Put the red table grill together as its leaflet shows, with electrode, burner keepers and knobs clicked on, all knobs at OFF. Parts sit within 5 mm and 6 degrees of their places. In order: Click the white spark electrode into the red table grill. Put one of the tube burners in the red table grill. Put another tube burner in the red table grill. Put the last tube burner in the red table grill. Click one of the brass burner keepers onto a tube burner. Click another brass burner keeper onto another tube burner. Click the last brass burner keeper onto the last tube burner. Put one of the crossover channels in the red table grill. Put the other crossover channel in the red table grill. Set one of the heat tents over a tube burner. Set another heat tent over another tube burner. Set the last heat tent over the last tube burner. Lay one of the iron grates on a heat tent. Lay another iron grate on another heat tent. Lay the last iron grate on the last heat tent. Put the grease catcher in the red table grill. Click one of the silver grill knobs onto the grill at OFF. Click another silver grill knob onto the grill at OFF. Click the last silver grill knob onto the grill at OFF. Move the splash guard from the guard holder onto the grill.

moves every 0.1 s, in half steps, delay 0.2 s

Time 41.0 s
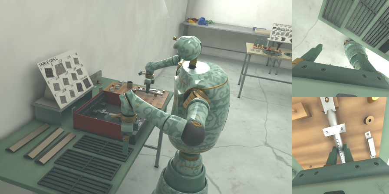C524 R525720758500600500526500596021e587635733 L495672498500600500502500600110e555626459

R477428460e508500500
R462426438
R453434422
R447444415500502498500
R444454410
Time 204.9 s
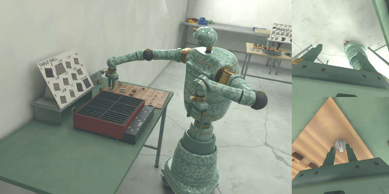C524 R450721759501600500427501568034e519646767 L581672565499600499461500592110e653628554

hold
hold
hold
R502500502500500500490
R502500502500500500490
R502502502500500500490
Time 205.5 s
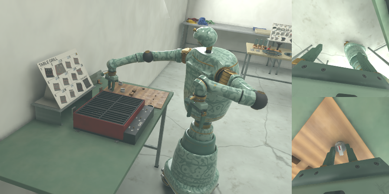C524 R450723759500600500427500568029e519647766 L582672565499600499461500592110e653628554

R500502500500500500476
hold
hold
R500492498
R501474496
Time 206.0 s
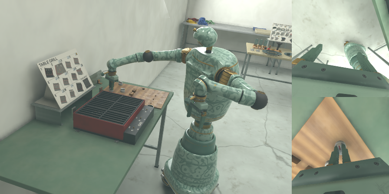C524 R450723759500600500427500568011e519647766 L582672565499600499461500592110e653628554

R509450484498506500500
R520432461500510500500e511450541
R532428440500514500500e507446535
R540432426500518498500
R542440418500522498500
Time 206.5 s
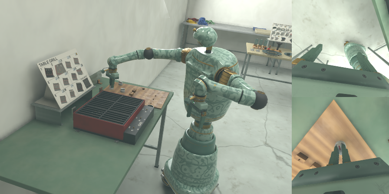C524 R453712754499600500430499571011e520637774 L582672565499600499461500592110e653629554

R545448413500522498500
R546452410498522498500
R546456408498522498500
R546460407500522498500
R548462406500524498500e488466464
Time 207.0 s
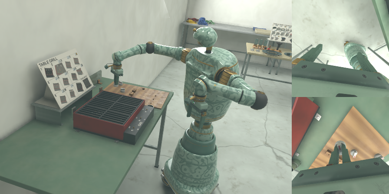C524 R465697729499600500447500585011e520629774 L581672565499600499461500592110e653628554

R548464406500524498500e489464459
R548466406500524498500
R548470406500522500500
R547472404498522500500
R549476404498524498500
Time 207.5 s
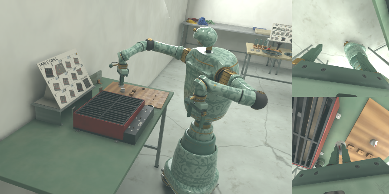C524 R475689707500600500464500593011e517621762 L582672565499600499461500592110e653628554

R549478406500524498500
R548480406500524500500
R549482404498524500500
R549488404498524500500
R549490404500524498500
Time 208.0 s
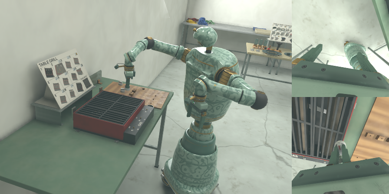C524 R487683681500600500486500599011e515615744 L581672565499600499461500592110e653628554

R549494402500524500500e516482411
R549500402498524500500e520486412
R549508404498524500500
R549514406498522500500
R548526408498522500500
